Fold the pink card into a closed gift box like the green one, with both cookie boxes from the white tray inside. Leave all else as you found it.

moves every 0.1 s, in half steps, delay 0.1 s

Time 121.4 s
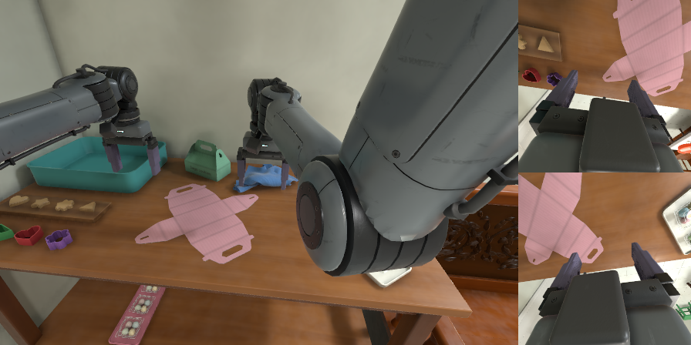C529 R505583379500600500600500491094e523533290 L422581388500600500600500491094e409534298

hold
B504501499
B515504497
B530507494
B543510491
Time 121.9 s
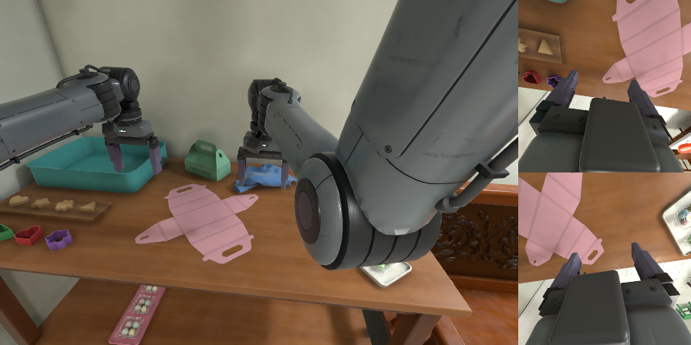C529 R505583384500600500600500490094e522533296 L423581394500600500600500490094e408534305

B552511489
B555512488
B554512488
B549511489
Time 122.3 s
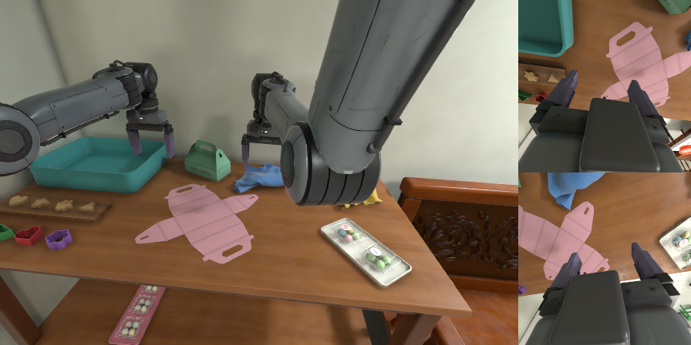C529 R506583408500600500599500487094e521533318 L424580420500600500599500487094e407534331

B539509491
B527507494
B512503497
hold
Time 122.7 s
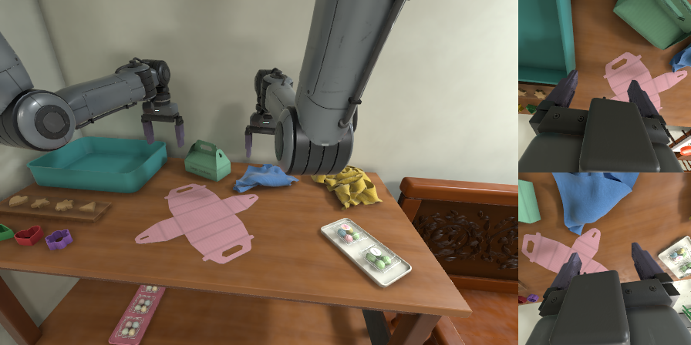C529 R507582420500600500599500485094e520533329 L426580434500600500599500485094e407534345

hold
hold
hold
hold
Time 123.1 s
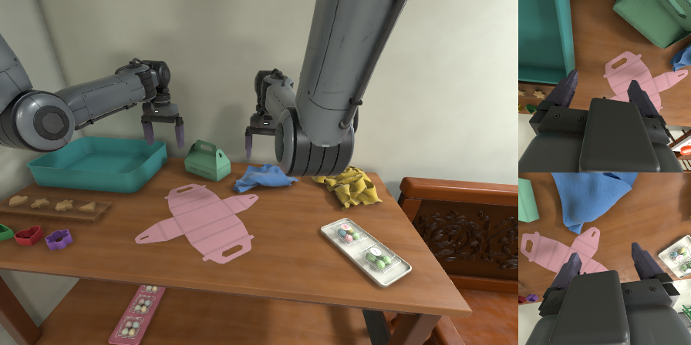C529 R507583419500600500599500485094e520533329 L426581433500600500599500485094e407534345

hold
hold
L501500502
L508498502501504502500
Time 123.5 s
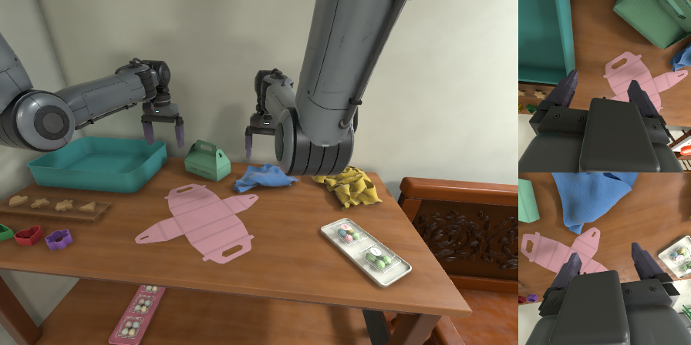C529 R507583419500600500599500485094e520533330 L426581433500600500599500485094e407534345

L516496505502510503500
L525494507504518503500
L534492508505524504500
L544490510506528506500
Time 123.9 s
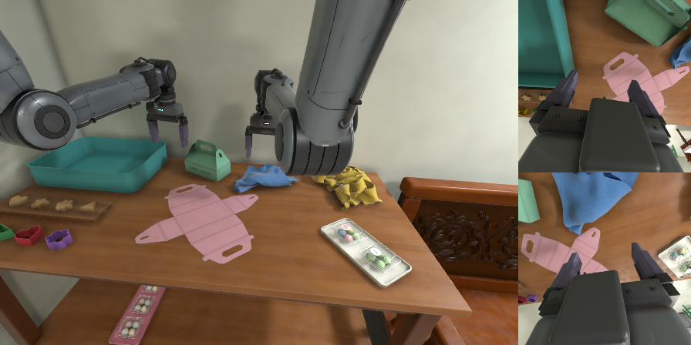C529 R507583419500600500599500485094e520533330 L431579435497600503596503472094e407533347

L552490510507534508500
L558490509508538509500
L563490506509544511500
L567492501508550514500
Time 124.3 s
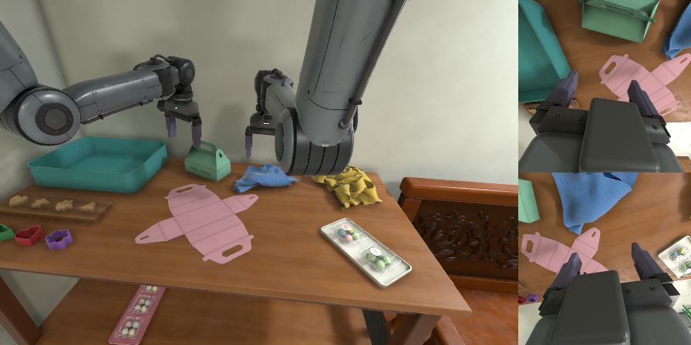C529 R507583419500600500599500485094e520533330 L444577437492599510583513446094e406532352

L570496495507554517500
L570500490507558517500
L570502486508560518500
L567506485510560522500
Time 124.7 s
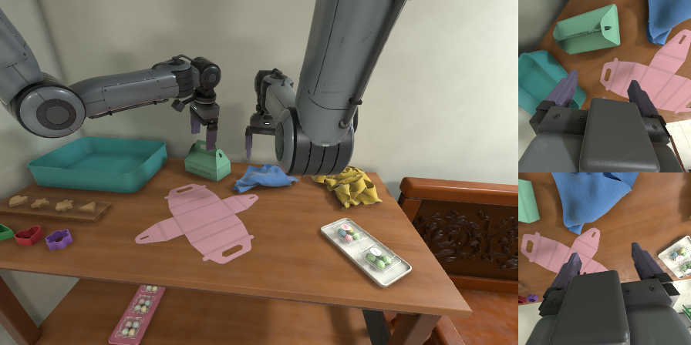C529 R507583419500600500599500485094e520533330 L459577435485596521550526417094e406530358

L567506492517550518500
L561502507523528503500e490478544
L553498516524508489500e489476545
L541496520520494478500e487476542
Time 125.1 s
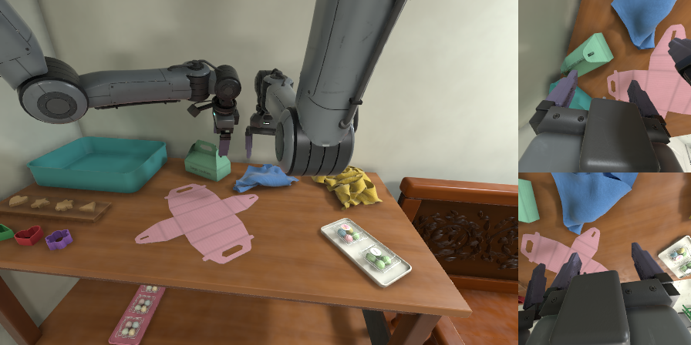C529 R508583419500600500599500485094e520533330 L473577436486591540527542414094e404525367

L533496518515486473500e485476538
L528498514509482472500e486476536
L523502508505482472500e486474536
L514506504501482474500e486472536
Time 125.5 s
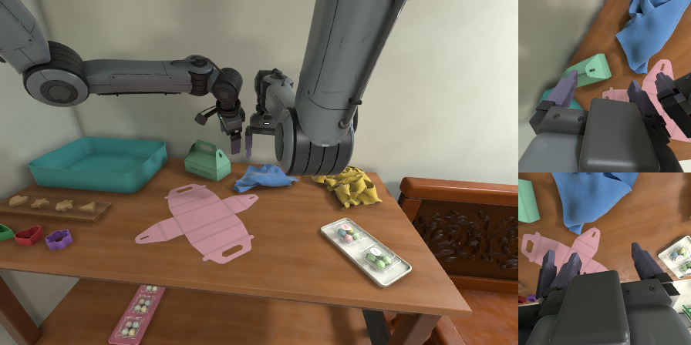C529 R508583419500600500599500485094e520533330 L479577438499588547546542422094e401519376

L503510498496480477500e485472534
L495512496492478477500e485470531
L487514493489476481500e484470532
L482514487487476485500e485468531
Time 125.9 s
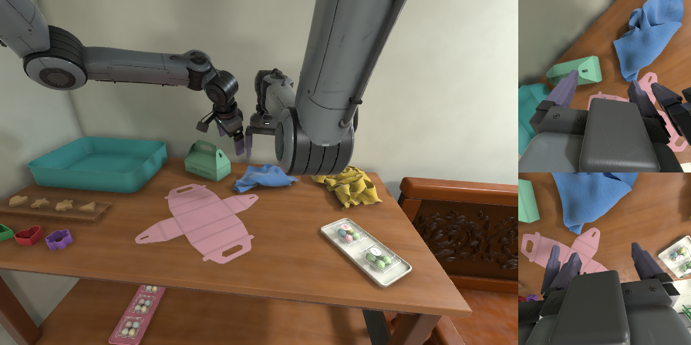C529 R507583419500600500599500485094e520533330 L479580438506589545562532428094e398514381

L479514482485476485500e487468530
L481512474482480487500e488464532
L489508456479488491500e494460533
L505504435481502495500e501456534
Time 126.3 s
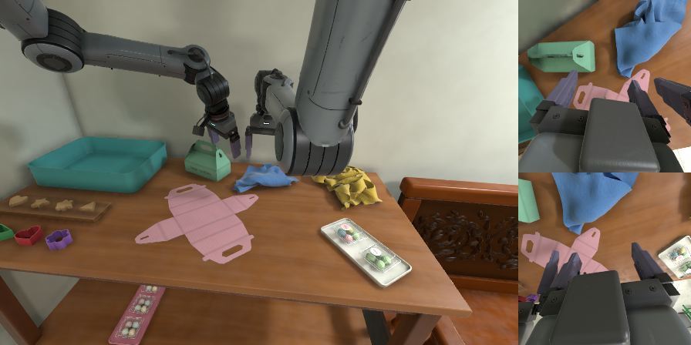C529 R507583419500600500599500485094e520533330 L475583431509594533576515436094e395504390

L514506419481512499500e506458531
L508508413480518502500e508462527
L497508417481520504500e506464524
L482510423481518506500e505466520
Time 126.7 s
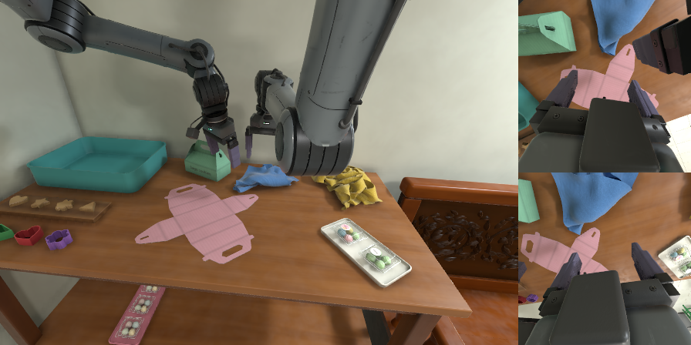C529 R508583419500600500599500485094e520533330 L476584413512598519568506427094e396496396

L473512431483514510500e505468518
L469510440485510511500e506474515
L466508448487508510500e503476514
L467508457487508510500e502478512
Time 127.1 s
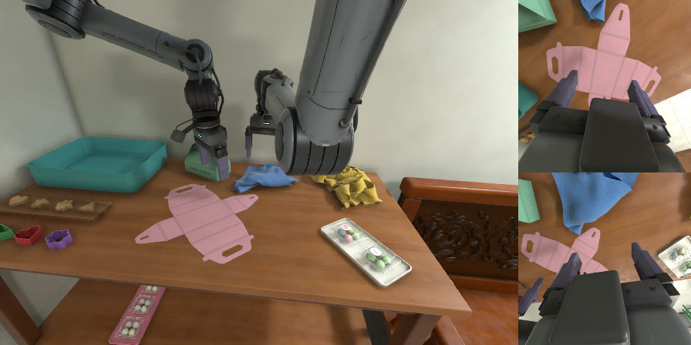C529 R508583419500600500599500485094e520533330 L470586400506599508561502421094e397491399

L470506466489506509500e502482508
L476504474492502507500e503488505
L482502485496502505500e502492503
L492500493
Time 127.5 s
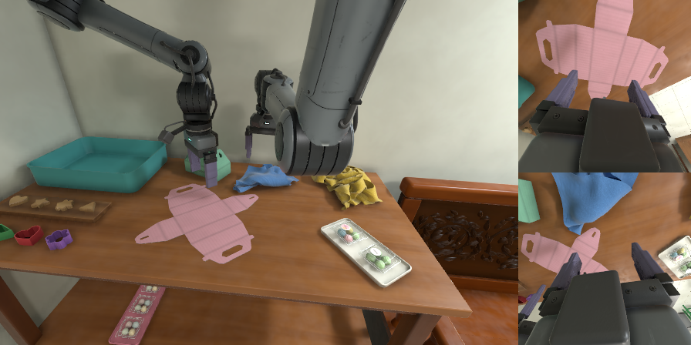C529 R507583419500600500599500485094e520533330 L464588394501600501559500419094e397487401

L496500497
hold
hold
hold
hold
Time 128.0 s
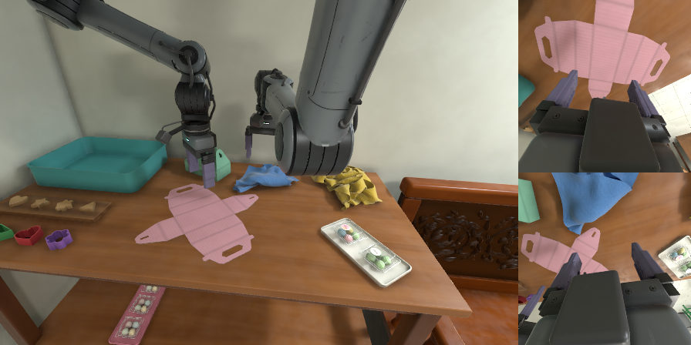C529 R507583419500600500599500485094e520533330 L463587393500600500558500419094e396486401

R501496506503498498500
R506490519509496495500
R512480537516494491500
R513470552523492487500
R513460564530488483500
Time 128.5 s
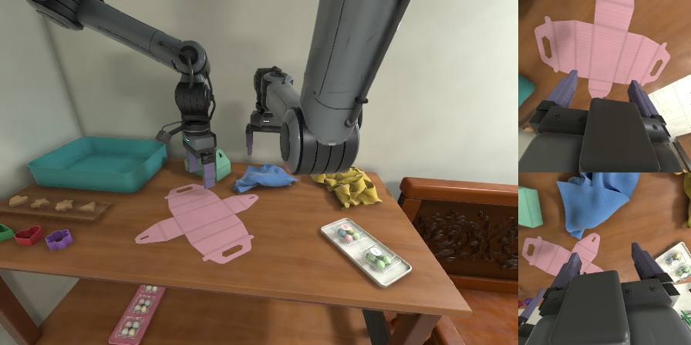C529 R509580423504600507599497488094e523533331 L463587393500600500558500419094e396486401

R512452571534484483500
R509446573539480483500
R502444570540474482500e578476532
R497450559537470484500e588466533
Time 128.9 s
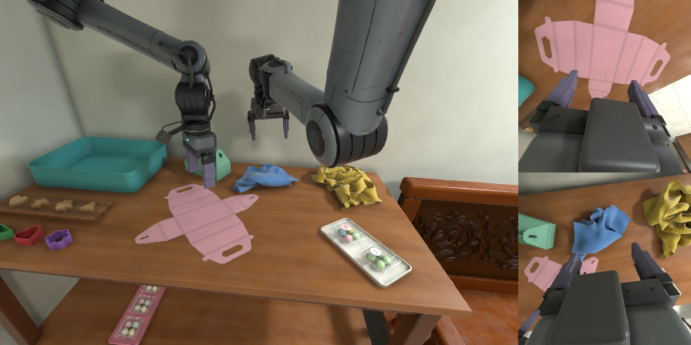C529 R511569441515592537599484499094e540528339 L463587393501600500558500419094e396487401

R494460547534466488500e590458530
R492474527528462489500e594452525
R498494505519462489500e596446520
R511514482509462492500e596438512
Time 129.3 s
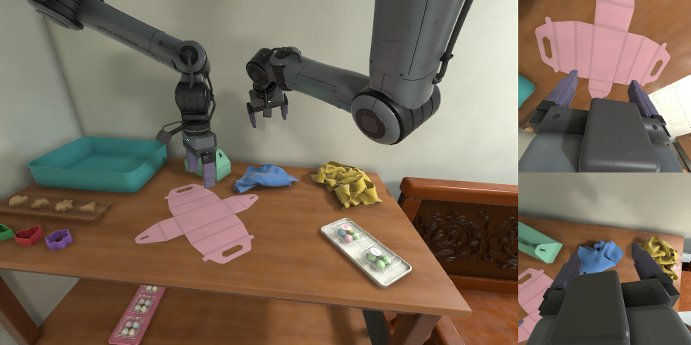C529 R510561449512580559595473517094e555521344 L463587393501600500558500419094e396486401

R528534459500464496500e597430505
R551552435486470496500e592426497
R573562413477476497500e585424489
R591564396469484499500e581422480
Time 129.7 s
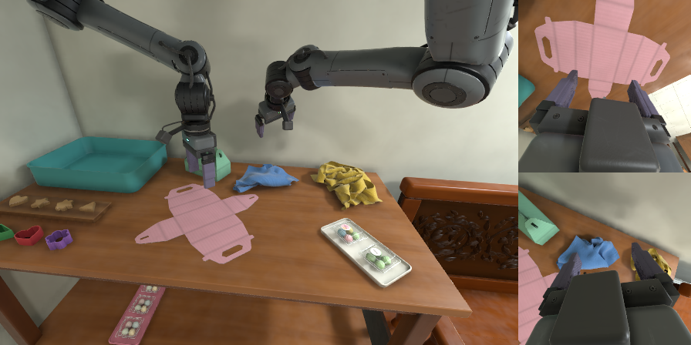C529 R518569438499580559585469543094e581502344 L463587393501600500558500419094e396486401

R605564381463492500500e572424473
R614556372461500499500e563428469
R615546365458506498500e554434465
R607534364459512500500e546440463
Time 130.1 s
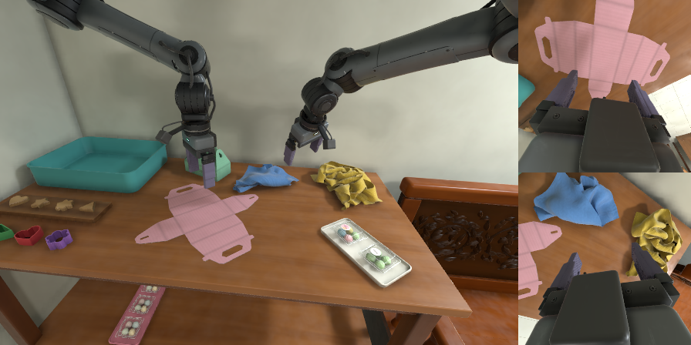C529 R541582412498593536583481553094e595486337 L463588393501600500558500419094e396486401

R595524371463516500500e537448463
R580514382468516500500e529456466
R562506399470514500500e522466469
R547502421478512501500e516474475
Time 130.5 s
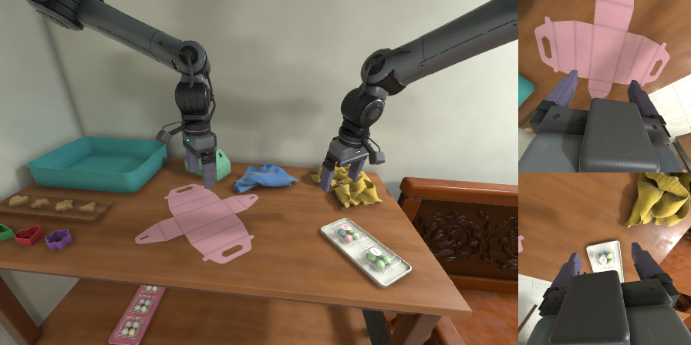C529 R561587385500599511588495546094e602476329 L463587393501600500558500419094e396486401

R532502443484510500500e511482482
R518500467491506500500e505488493
R507500487496502500500e502494499
hold
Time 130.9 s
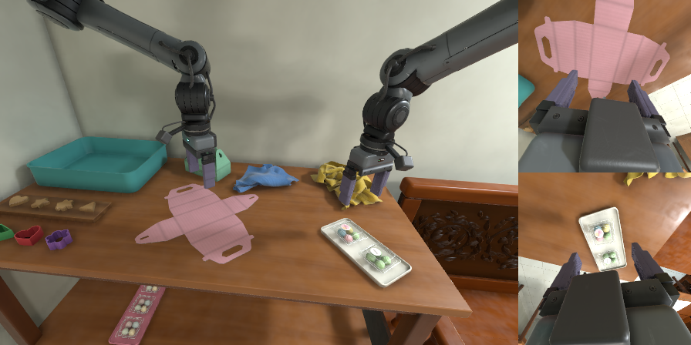C529 R567587374500600501591500541094e604473326 L463587393501600500558500419094e396486401

hold
hold
R500514500 L500524500
R500530500500502500496 L500550500498500501500
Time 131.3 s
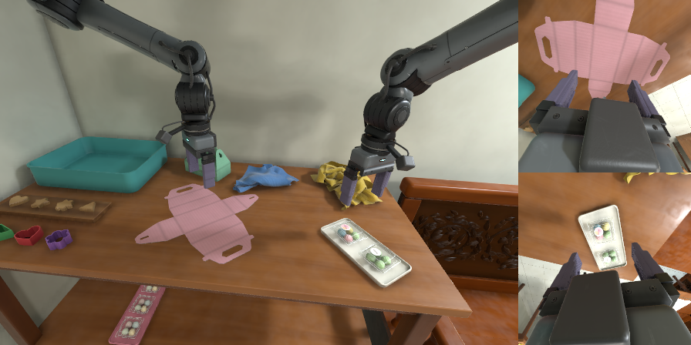C529 R567587374500600500591500541094e603473327 L463587393500600500558500419094e396486401

R499550498 L499578498
R499564498 L499594498e524544477
R499564498 L497590499e524540477
R500556500 L500574500e522536478
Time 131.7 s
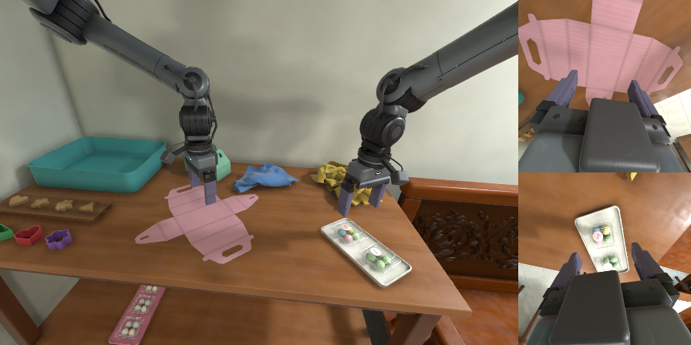C529 R567597374500600500592500540094e601478329 L463603393500600499558500419094e400494397

R500540500 L500558500e520528482
R500524500 L500546500
R500510500 L500532500
L500522500
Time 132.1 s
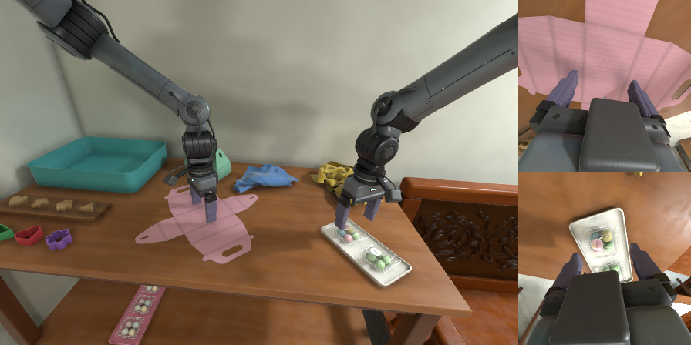C529 R567607374500600500591500540090e598483332 L462617393500600499558500419094e405501393

L500514500
L500510500
L500512500500500500500
hold
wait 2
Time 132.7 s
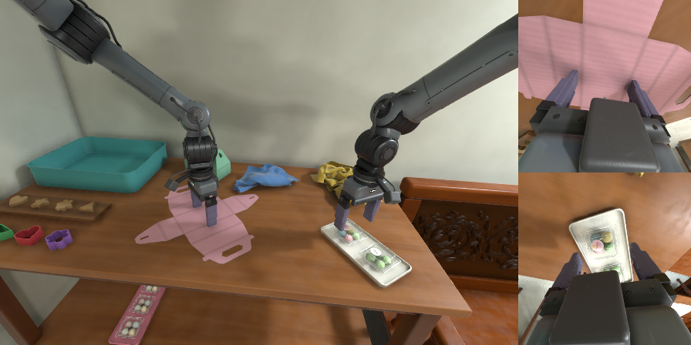C529 R567607374500600500592500540090e598483332 L463620393500600500558500419094e406502392

hold
R503498498
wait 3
R497508499 L497510495500506500500
R494518501500498500500 L496510489500512500500
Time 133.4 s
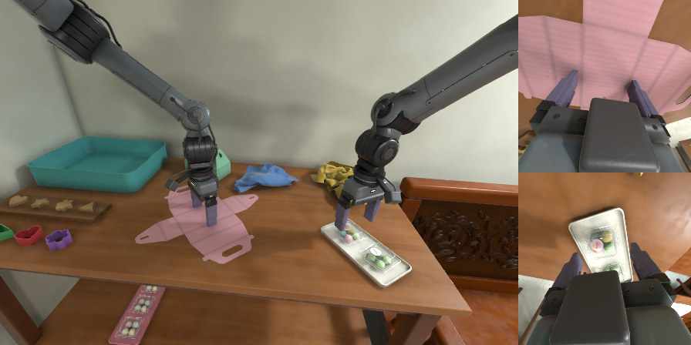C529 R567607374500600500592500540090e598484332 L463620393500600500558500419094e405502392

R493530499 L490510478500520500500
R495536496 L484510468498528501500
R497536495 L482510464499530503500
R499528498500500500497 L483510466500530500500
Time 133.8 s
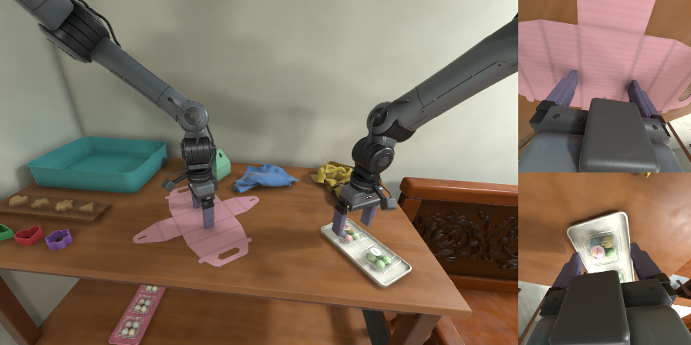C529 R566614374500600500591500541090e595488334 L461620389500600500545500410094e404501393

R502514499 L482510469500530500500
L481510467499530503500e505496504
L484510468499530503500e506496503
R501500497500500500497 L485510469500528500500e504498503
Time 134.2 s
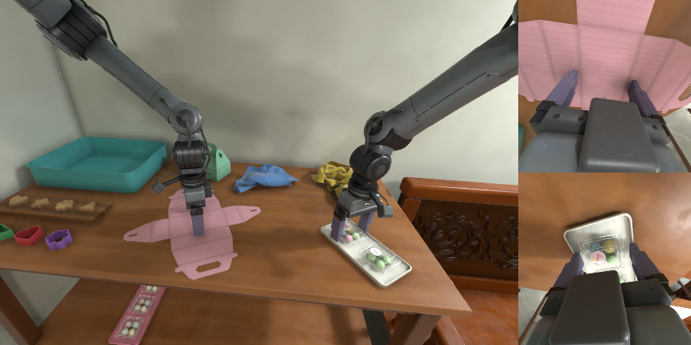C529 R566617374500600500591500541087e594489334 L459620384500600500527500404094e404500394

L484510472500524500500e503500501
R498500497500500500497 L488510479499518503500
L492510486
R502500499499500498497
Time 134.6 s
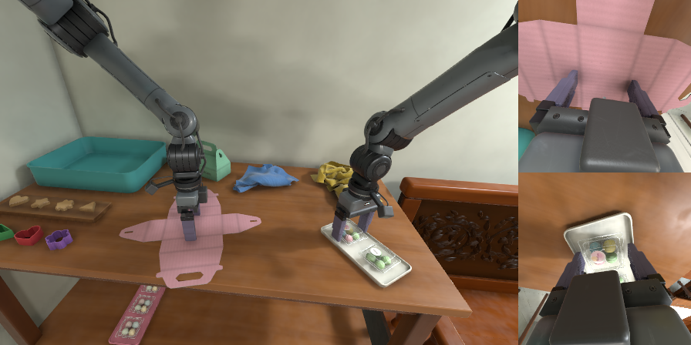C529 R566616374500600500591500541081e595489334 L457620380500600500510500401094e404499395

L493500492
R498502497500500500497 L492486491500502500497
L487466493500502500500
R501500502500500500497 L476450495
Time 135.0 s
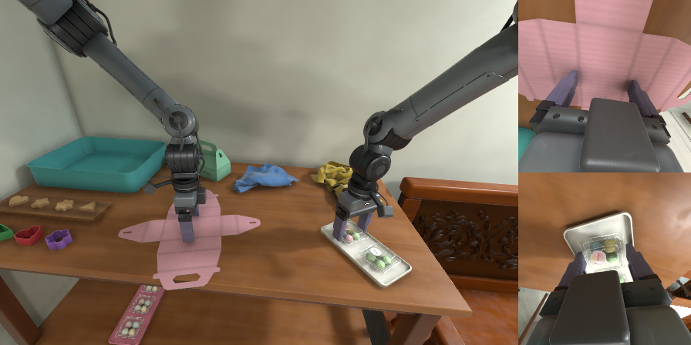C529 R566617373500600500591500541075e595489334 L456617378500600500509500400094e402497396

L448444488
R498500501500500500497 L421442478500500500497
L406442472e396468499
L404440471500500500497e390466488
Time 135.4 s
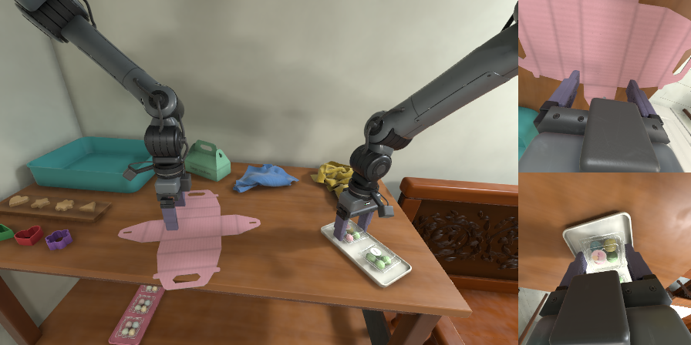C529 R566616374500600500591500541072e594489334 L443605374500600500509500400088e384489398

L404440471e387462478
L405442473498500501497e383466463
L404442471e382462454
L408444471500500500497e384464436
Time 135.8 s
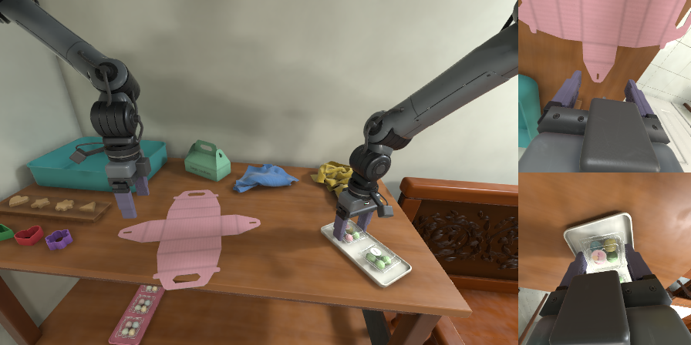C529 R566616374500600500591500541072e594489335 L422591368500600500509500400082e359481391

L428456478e406470438
L450472484500500500497
L475486493
L492496498498500501497
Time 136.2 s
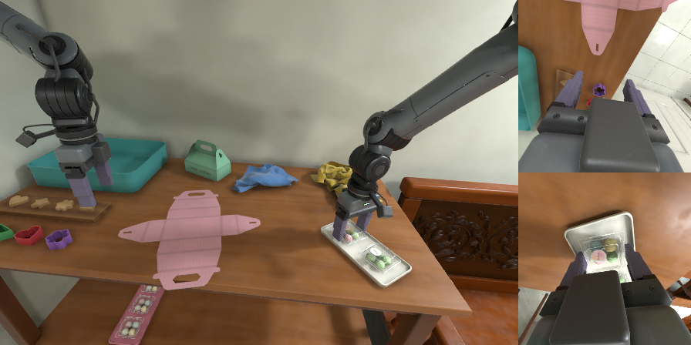C529 R566616374500600500591500541072e594489335 L408583364500600500509500400076e343475380

hold
L501502502500500500497
hold
L500500500500500500497
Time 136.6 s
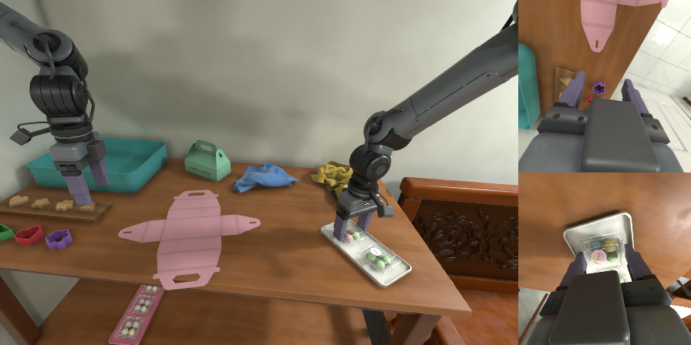C529 R566616374500600500591500541072e594489335 L408583364500600500509500400070e343475380

hold
L500500500500500500497
L500500500
R500502500 L500500500500500500497
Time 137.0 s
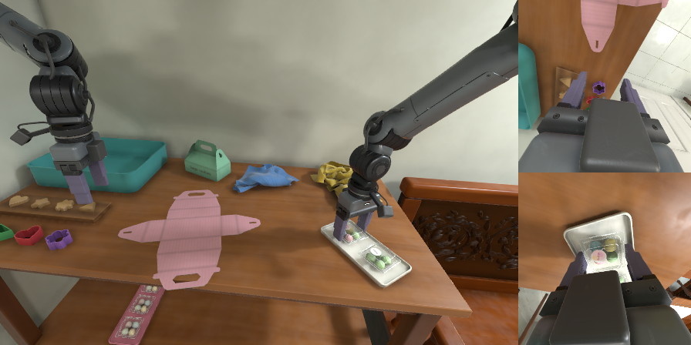C529 R566616374500600500591500541072e594489335 L408583364500600500509500400064e343475380

hold
L500500500500500500497
hold
L500500500500500500497
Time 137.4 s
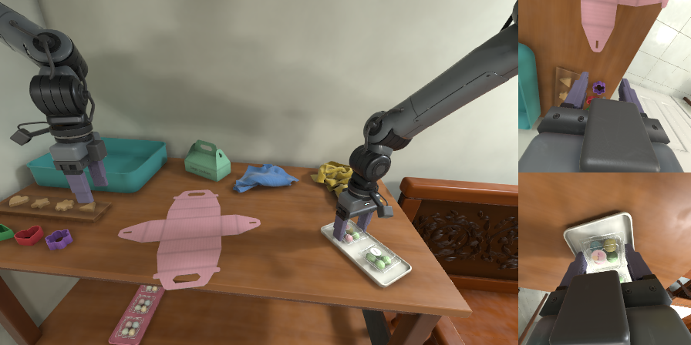C529 R566617374500600500591500541072e594489335 L408583364500600500509500400058e344475380

hold
L500500500500500500497
hold
L500500500500500500497
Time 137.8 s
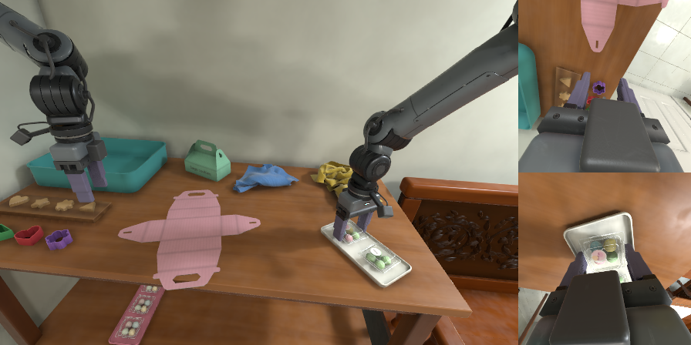C529 R566617374500600500591500541072e594489335 L408583364500600500509500400052e344475380

hold
L500500500500500500497
hold
L500500500500500500497
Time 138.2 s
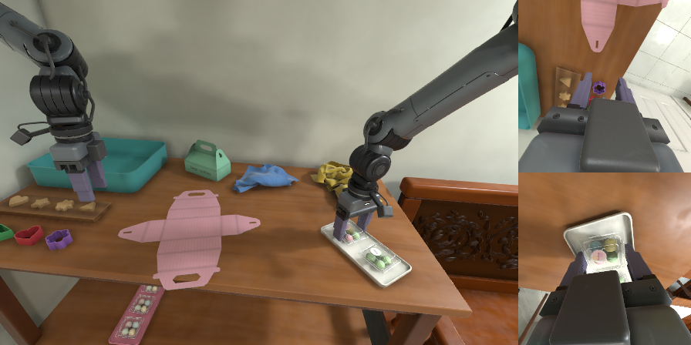C529 R566617374500600500591500541072e594489335 L408583364500600500509500400046e344475380

hold
L500500500500500500497
hold
L500500500500500500497
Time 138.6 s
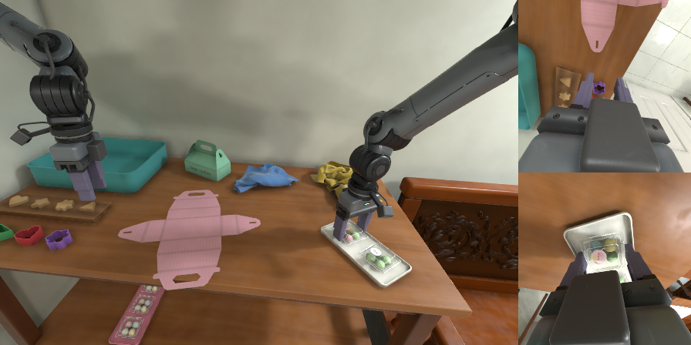C529 R566617374500600500591500541072e594489335 L408583364500600500509500400040e344475380

hold
L500500500500500500497
hold
L500500500500500500497
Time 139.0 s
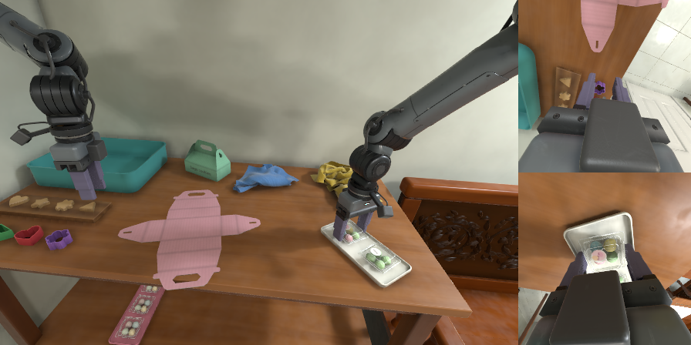C529 R566617374500600500591500541072e594489335 L408583364500600500509500400034e344475380

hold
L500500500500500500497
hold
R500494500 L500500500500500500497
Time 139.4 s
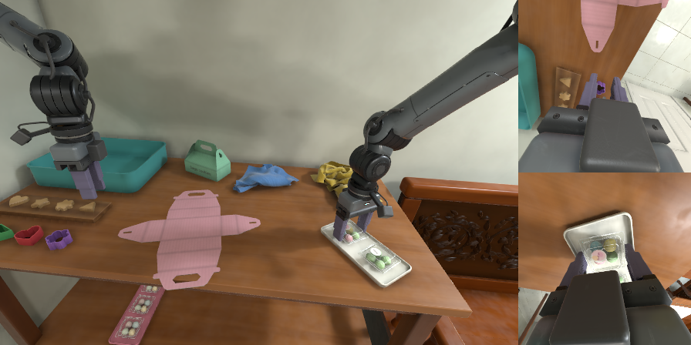C529 R566617374500600500591500541072e594489335 L408583364500600500509500400028e344475380

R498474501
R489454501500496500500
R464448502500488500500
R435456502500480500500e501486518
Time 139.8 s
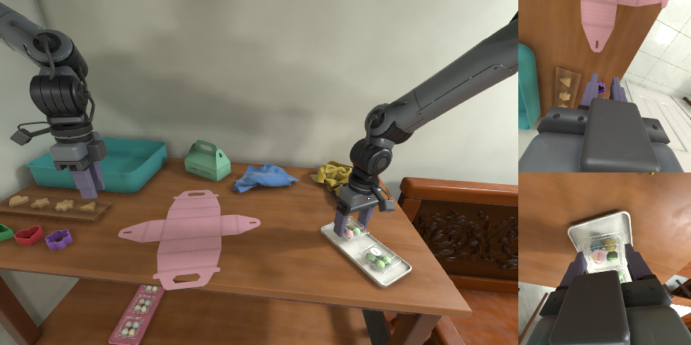C529 R565611374500600500591500542072e596486333 L408583364500600500509500400025e344475380

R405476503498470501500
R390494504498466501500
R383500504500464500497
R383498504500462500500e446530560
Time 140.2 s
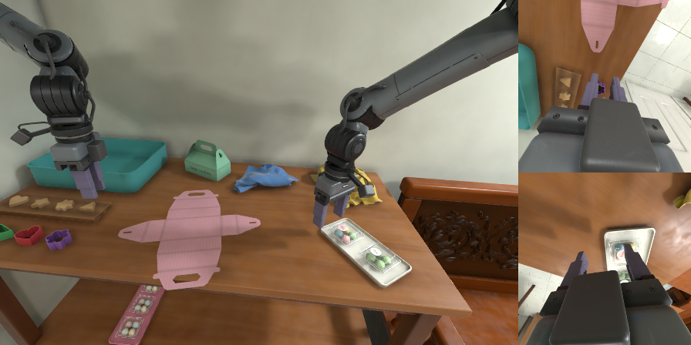C529 R543605374500600500578500563069e590490343 L408583364500600500509500400025e344476381

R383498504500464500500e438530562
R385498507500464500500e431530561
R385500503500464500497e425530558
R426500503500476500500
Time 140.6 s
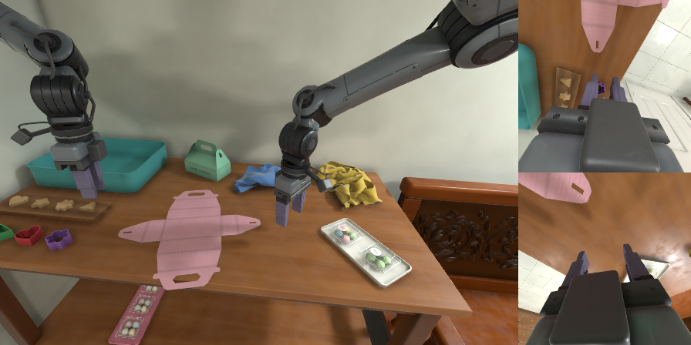C529 R520605375500600500560500580066e580494353 L408583364500600500509500400025e344476381

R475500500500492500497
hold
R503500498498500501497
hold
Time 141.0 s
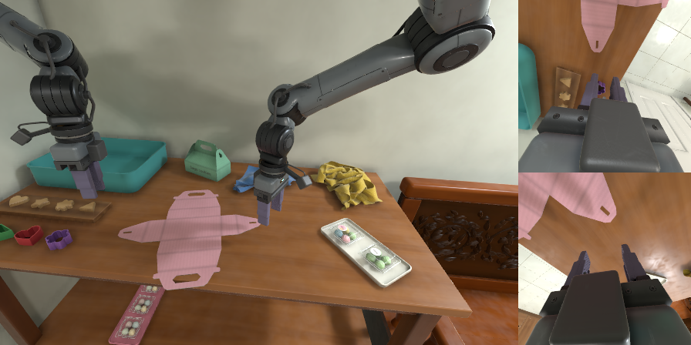C529 R511605375501600500551499586060e573497358 L408583364500600500509500400025e344475381

hold
hold
R513500499500504500500
R529500498500508500506
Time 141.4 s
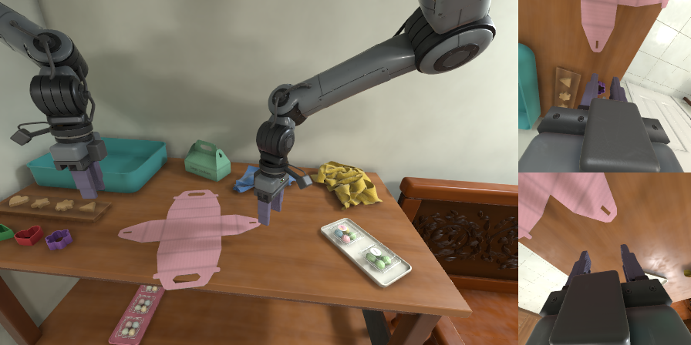C529 R511605375500600500551500586057e574497357 L408583364500600500509500400025e344475380

R549502498500514500500
R564504496500518500511
R570502498500520500500
R571502497500520500505
